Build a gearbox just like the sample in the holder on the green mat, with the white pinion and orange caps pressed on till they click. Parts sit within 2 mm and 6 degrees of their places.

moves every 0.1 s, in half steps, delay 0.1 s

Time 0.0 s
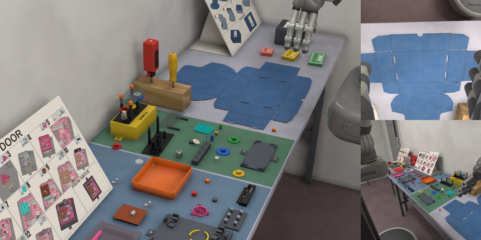C531 R609692715500600500453500412152t500408676i530590678m500590678r470590678e633569635

hold
Ri500503499r500503499
Ri500513494r500513494
Ri500520490r500520490
Ri500528482r500528482
Ri500522485r500522485
Ri500515489r500515489
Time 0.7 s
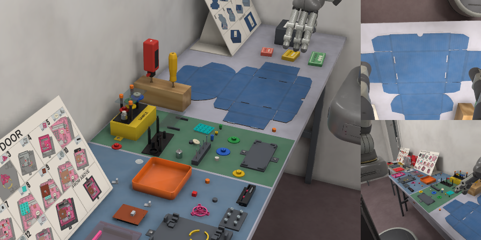C531 R609692715500600500453500412152t500407676i530613666m500590678r470613666e633569635

Ri500508494r500508494
hold
Rt500501500m500499500
R493494487t500509500m500491500
R485482471t500512500m500488500
R473468447502500502500t500511500m500489500
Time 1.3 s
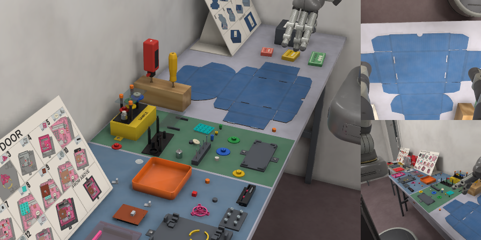C531 R609692714500600500453500412152t500409676i530624658m500588679r470624658e633569635

R460458428502498502500t500509499m500490499
R455450414500498502500t500508499m500489499
R450446407500498502500t500507500m500489500
R450446405500498504500t500507500m500488500
R450446405t500507500m500488500
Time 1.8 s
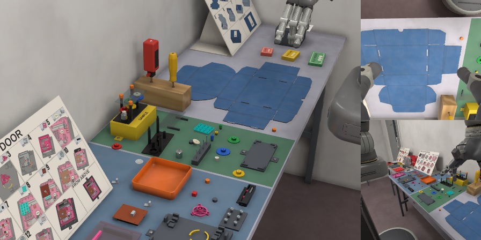C531 R598680694498600502454501411121t500425676i530624658m500569678r470624658e630554618

R448446405500500504500t500508500m500488500
R446446405t500508500m500488500
R448444403498498502500t500508499m500488499
R448444405498498504500t500509500m500488495
R450446405500498504500t500509500m500488489
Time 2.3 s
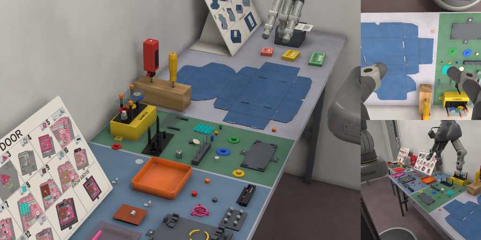C531 R584665668495600504455501411093t500434676i530624658m500551678r470624658e625542592

R450446405t500510500m500487483
R448444405498498504500t500510500m500489487
R446444405498498504500t500510499m500489492
R450448409t500511493m500490498
R455452418500498502500t500512488m500487499e497506415
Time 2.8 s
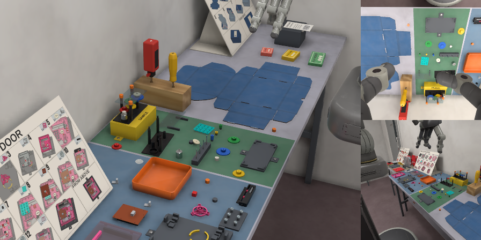C531 R569648639492600505456501410058t500449676i530624658m500530660r470624658e622538558

R462460432500498504500t500512484e498508430
R472470451t500513487m500495500e500506456
R482482472t500510492m500497500
Rt500507497
Rt500505500
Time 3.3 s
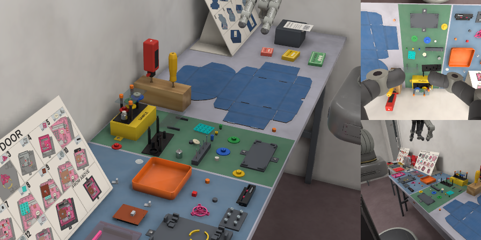C531 R561640626491599506457501410030t500467658i530624658m500520660r470624658e622540546

Rt500505501
Rt500507500
Rt500506500
Rt500506500
Rt500505500
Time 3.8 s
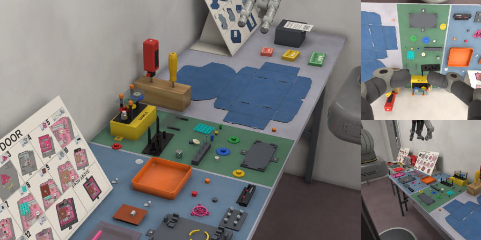C531 R561640626491599505457500410021t500475658i530624658m500519660r470624658e622540547

Rt500501499i500500499m500497499r500500499 B493500500
Rt500501500i500501499m500500501r500501499 B481500500
Rt500500499m500498499 B473500500
Rt500501500m500501500 B476500500
Ri500504496m500501500r500504496 B488500500
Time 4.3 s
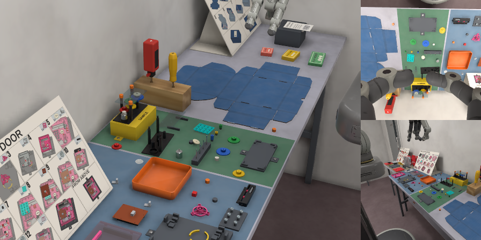C531 R567640623491599505457500410016t500478658i530621660m500518660r470621660e628540544

hold
Rt500501500
Ri500504496r500504496
Ri500503497r500503497
hold
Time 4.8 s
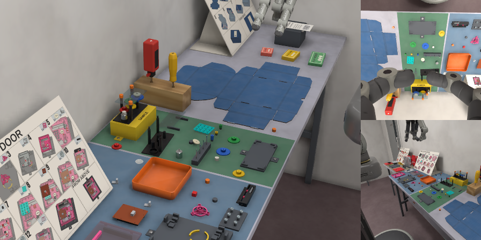C531 R570640621491599505457500410016t500479658i530622660m500518660r470622660e631540542

hold
hold
Ri500503497r500503497
hold
hold
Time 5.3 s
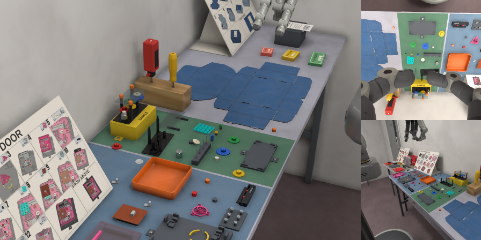C531 R570640621491599505457500410016t500479658i530621661m500518660r470621661e631540542

R500506500i500503497r500503497e500506500
R500518500e500518500
R500532500i500503497r500503497e500532500
R500542500i500503497r500503497e500540500
R500550500i500503497r500503497e500542504
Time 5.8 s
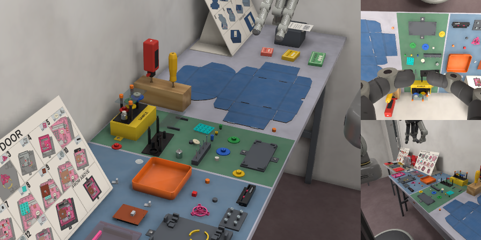C531 R570645621491599505457500410016t500479658i530619662m500518660r470619662e631543542

R500548500i500503497r500507494e500542504
R500546500i500503497e500542502
R500542500i500504496r500507494e500542500
R500540500e500542498
R500540500i500506495e500542498
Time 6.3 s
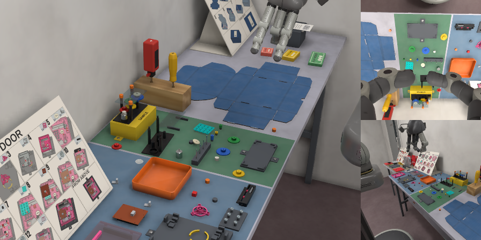C531 R570658621491599505457500410016t500479658i530615665m500518660r470624658e631555543

R500540500e500542498
R500540500e500542500
R500542500i500505496e500542500
R500540500i500505496e500542500
R500540500i500505496e500540500
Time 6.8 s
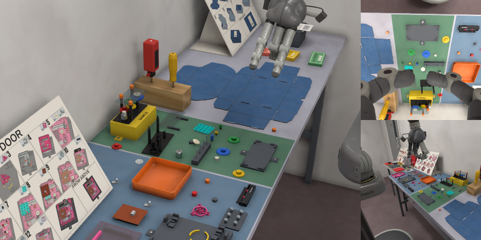C531 R570669621491599505457500410016t500479658i530618663m500518660r470625657e631567543

R500540500i500505496e500540500
R500532500e500542496
R500520500e501536492
Ri500502498
hold
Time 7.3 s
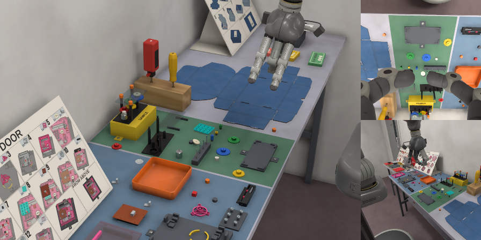C531 R570678621491599505457500410016t500479658i530623659m500518660r470625657e631578542

hold
hold
hold
R479500508
R454498518
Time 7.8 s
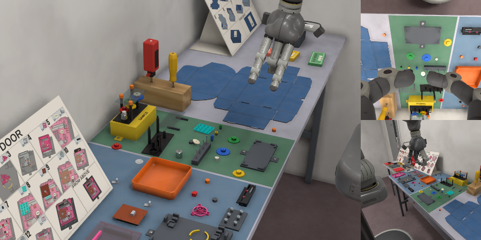C531 R570678621491599505457500410016t500479658i530623659m500518660r470625657e631578542

R429496530
R413494534
R402494538
R398494541
R400494539
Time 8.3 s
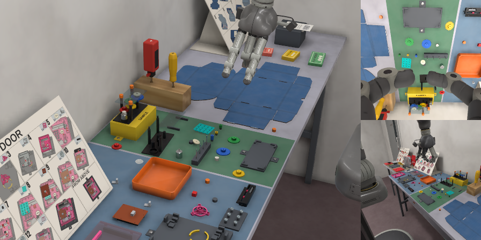C531 R550677629491600504457500410016t500479658i530623659m500518660r470625657e629577567

R409496534
R429496526
R450498518
R475498510
R492498503
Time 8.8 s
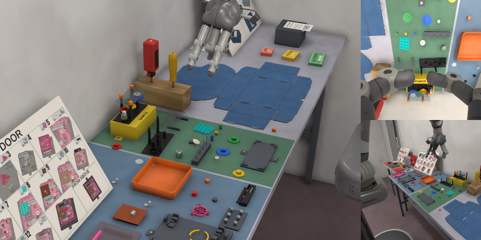C531 R528676637491600504457500410016t500479658i530623659m500518660r470625657e620583592

hold
hold
R486518501498510500500
R468538501498520500500e475520538
R448558501496528498500
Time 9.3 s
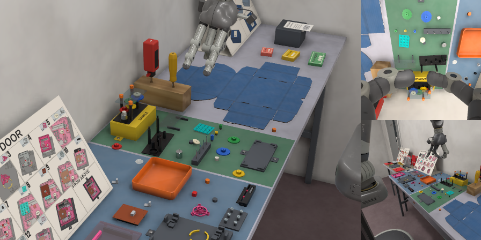C531 R526677638491599504454500411016t500479658i530623659m500518660r470625657e619584594

R436572500496534498500
R426584497496540500500
R422588497496544500500
R422588499496544502500
R422590499496544502500
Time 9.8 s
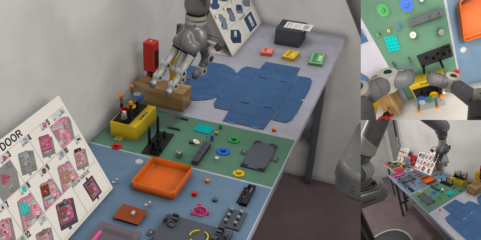C531 R509697638495600502427498432016t500479658i530623659m500518660r470625657e601596607

R422590501496544502500
R422588499496544504500
R428582500496540504500
R436572500498536504500
R452554500498528504500
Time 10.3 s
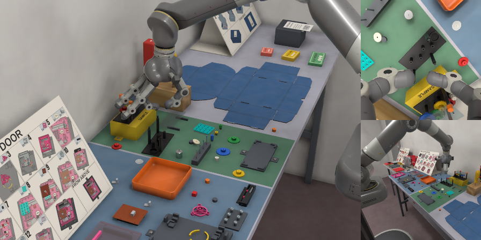C531 R488722637495600499405495468016t500479658i530623659m500518660r470625657e579616613

R466538499500518504500
R482518502500508504500
hold
hold
hold
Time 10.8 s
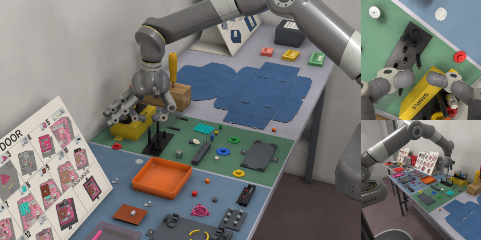C531 R479731638494600499402493483016t500479658i530623659m500518660r470625657e572624613

R500520500
R500538500502500502500
R500540500
R498530500
R500516500e499510508
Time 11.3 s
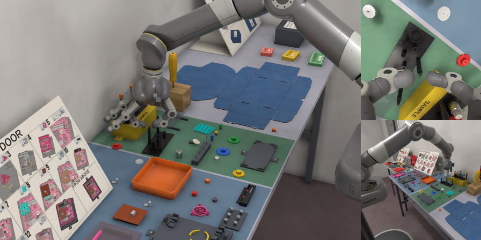C531 R479738638493600499402493483016t500479658i530623659m500518660r470625657e571627614

hold
hold
hold
hold
Rt500505500i500502498m500495500
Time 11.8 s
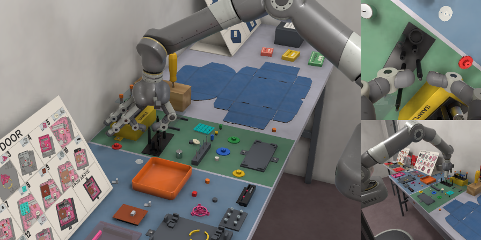C531 R479739638492600500402492483016t500479658i530623659m500518660r470625657e571628615

hold
hold
Rt500504500m500495500
Rt500503500m500495500
Rt500503500m500495500
Rt500501500m500499500
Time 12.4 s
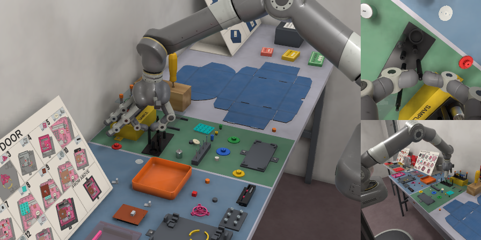C531 R479739638492600500402492483004t500485658i530622659m500512660r470625657e571628615

Rt500502498i500501499m500495497r500499501
Rt500505496i500498502m500490494r500495504
Rt500508495i500494505m500486491r500491507
R500488500i500492507m500487492r500492507
R502468498t500509495i500491507m500486492r500492506
R514444497i500493505r500492506
R535424493500502500500i500495504r500492506
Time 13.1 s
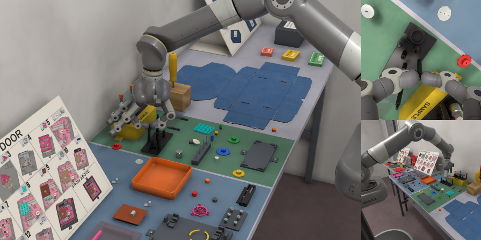C531 R479736637492600500402492483002t500485658i530614666m500510660r470616664e572626614

R561428487r500492505
R588452480500502498500
R607476475498502498500r500497502
R615490474498502498500r500496502
R617498476498504498500e578440483
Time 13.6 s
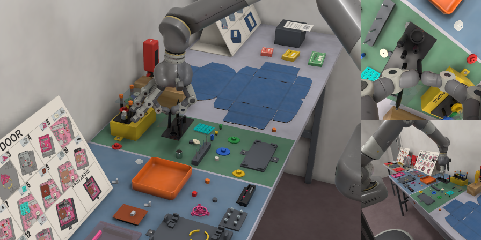C531 R498721633492600500402492484001t500485658i530607671m500510660r470605671e588606610

R615500474r500497501
R615500476498502498500r500497501
R615500474498502498500r500496502
R617500474498504498500r500495502
R615500476r500495502
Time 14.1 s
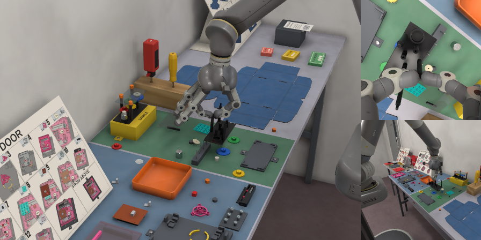C531 R530721627492600500401492487001t500485658i530606671m500510660r470600674e609590602

R604512477
R586532481498502496500
R557546489
R527546494
R508534497
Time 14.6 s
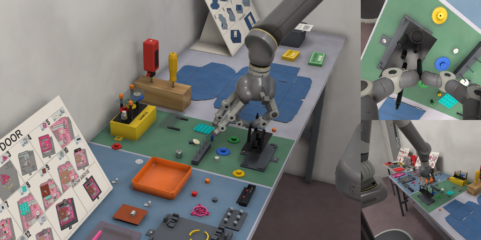C531 R556727621493600500401493489001t500485658i530606671m500510660r470595676e619584594

hold
R500502500
hold
hold
R498504502501500490500
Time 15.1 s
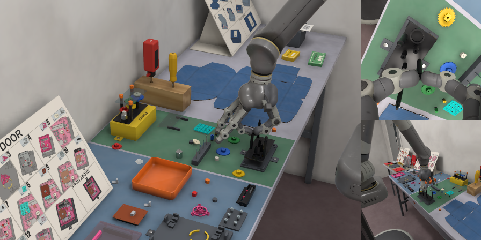C531 R557731621494600499401494489001t500485658i530606671m500510660r470595676e618585596

R496510502502500480500
R494516503504500480500
R496516502503500486500
R500510498
R498506496
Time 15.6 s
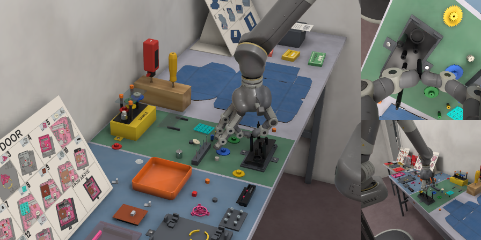C531 R556735621507600501401507489001t500485658i530606671m500510660r470595676e609589599

hold
R500502498498500502500
R500502500496500502500
R500502504494500501500
R498500504496500502500
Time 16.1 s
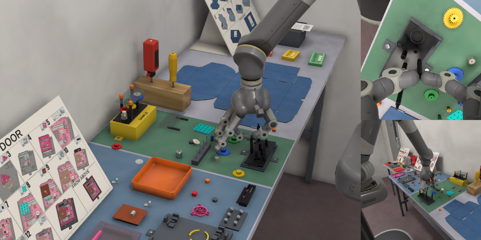C531 R556736621506600500401506489001t500485658i530606671m500510660r470595676e610589600

R498500504
R498500502500500502500
R500500500501500506500
R504500498503500508500
R506500497505500510500
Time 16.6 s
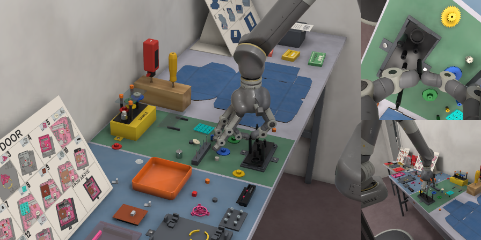C531 R555736621504600498401503489001t500485658i530606671m500510660r470595676e611589601

R506502497505500508500
R506504499
R502502500500500502500
hold
hold
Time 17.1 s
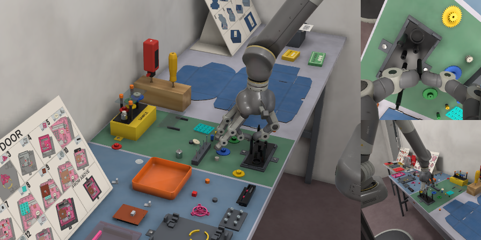C531 R556736621497600501401498489001t500485658i530606671m500510660r470595676e613588599

R500500500
Rt500507496i500501499m500490494r500499500
Rt500502499m500496499r500499500
Rt500499500i500501500m500501500r500501500
Rt500498500m500502500r500501500
Rt500496500i500503498m500504500
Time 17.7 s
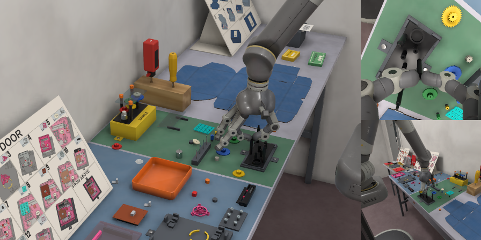C531 R556737621497600501401498489002t500485658i530604673m500510660r470595676e613588599

Rt500495500m500505500
Rt500497500i500504498m500505500r500505497
Ri500510493r500516491
Ri500513490r500520488
Rr500519488
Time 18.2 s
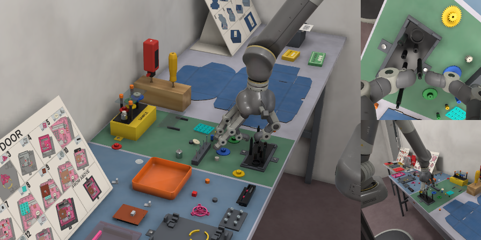C531 R556737621497600501401498489012t500481658i530610669m500516660r470600673e613588599

Ri500509493r500515489
Ri500509492
Ri500509492r500506495
Ri500505496
Ri500505496
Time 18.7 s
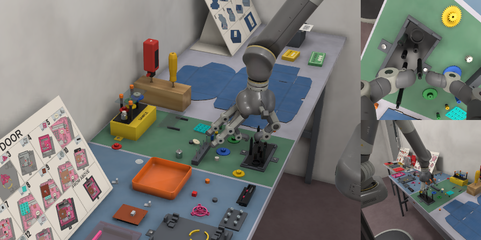C531 R556737621497600501401498489013t500481658i530620661m500517660r470623659e613588599

R500496500t500496500m500504500r500501499
R496476500500504500500t500494500m500507500
R488456499500510500500m500506500
R460460498500532500500e499494486
R428476500500554502500
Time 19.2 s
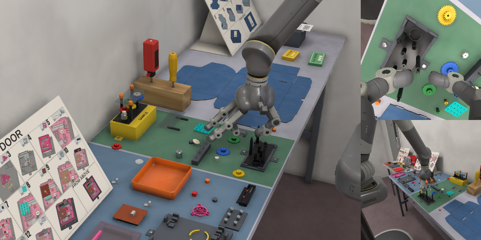C531 R555731621497600501400497493023t500476658i530623658m500522660r470624657e615586596

R407498502500566502500
R402510499500572502500
R400516499500574502500
R400516499502574502500
R400516499502572504500
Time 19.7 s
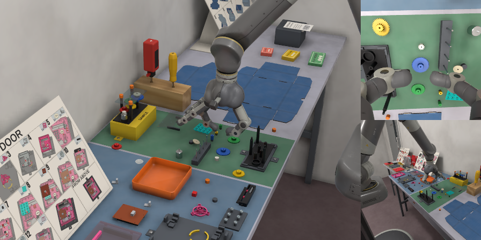C531 R531730621498600502415497553025t500475658i530623658m500523660r470624657e600592598

R402518499502572504500
R410522500504568502500
R420526499504558502500
R448534499502536504500
R478538502502516502500
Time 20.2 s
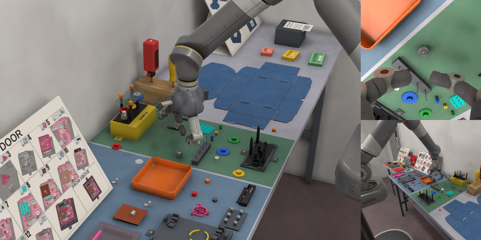C531 R506736621499600505465495593025t500475658i530623658m500523660r470624657e579603595

R496524502502506502500
R500508500
hold
hold
R500500500
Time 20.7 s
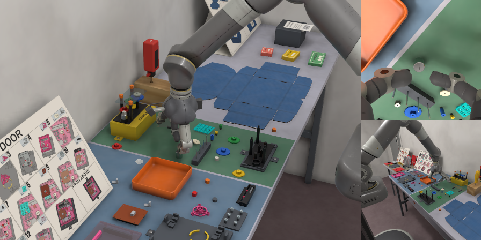C531 R503741621498600506473494596025t500475658i530623658m500523660r470624657e575607595

hold
R500508500
R496526500
R496536498
R498534498
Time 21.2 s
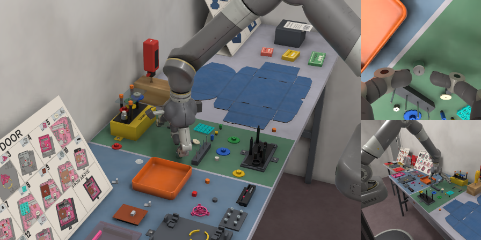C531 R502745621498600506472494596025t500475658i530623658m500523660r470624657e573608595

R500522500
R500510500
hold
hold
hold
Rt500507500m500495500
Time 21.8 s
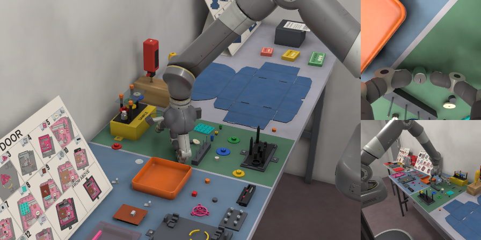C531 R502749621498600506472494596025t500475658i530623658m500523660r470624657e571611596

hold
Rm500495500
Rt500504500m500495500
Rt500499499i500501499m500497498r500499501
Rt500501498i500498502m500494496r500495505
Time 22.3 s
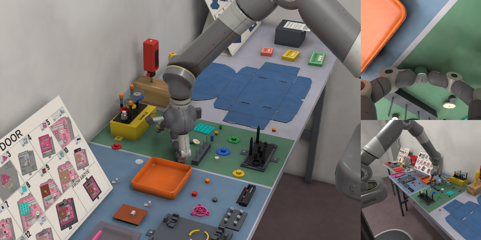C531 R502749621498600506472494596016t500480659i530623658m500519661r470624657e571611596

Rt500503497i500493505m500491495r500493506
Ri500491507m500493496r500493506
R500486500t500505497i500491507m500493497r500492506
R502464500500498500500t500505498i500495504r500492506e520482502
R516442497500494500500i500498501r500492506
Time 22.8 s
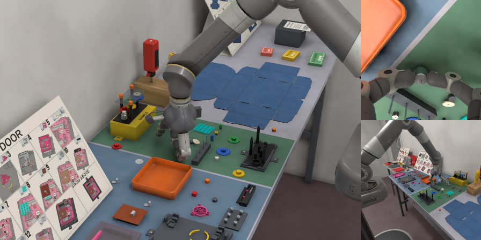C531 R502747621498600506472494596014t500480657i530610669m500518659r470616664e572611596

R537426493500488500500r500492505
R566430486500480500500i500499500r500492505
R594454482500472498500i500496503r500493504
R612478478498468498500i500494504r500493504
R619494476498466498500
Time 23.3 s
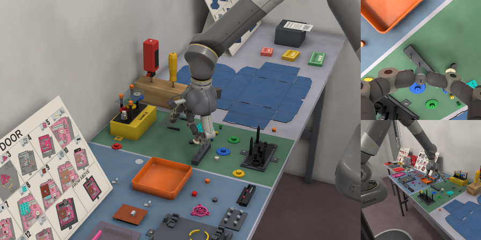C531 R519732617497600506455493589014t500480657i530607671m500518659r470604672e587596592

R619500476498464498500i500500499r500495502
R619500476498464498500i500501499
R612504478498466498500i500500499r500497501
R602510479500470498500i500496502r500496502
R576520485500478498500
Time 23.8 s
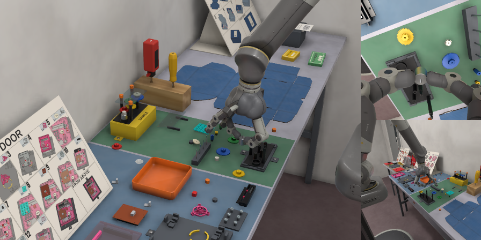C531 R553732610495600505426493567014t500480657i530603673m500518659r470597675e611583585

R541532492498488498500i500494503m500493498
R514532499
R502516500
Ri500497501
hold
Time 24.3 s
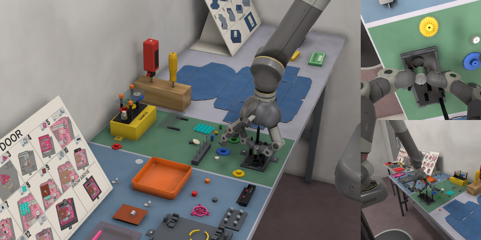C531 R559738609496600504423494563014t500480657i530597676m500518660r470595677e610584587

R500500502
hold
hold
R500522498502500500500
R502542498502500498500
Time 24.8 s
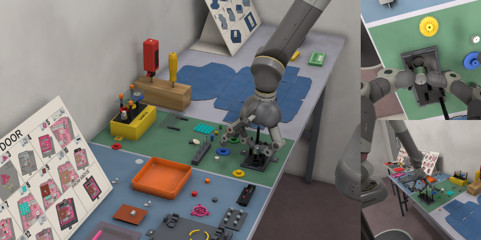C531 R559738609495600504423494564014t500480657i530595676m500518660r470595677e610584587

R502540500502500498500
R502524502
R504514502
R502512502
hold
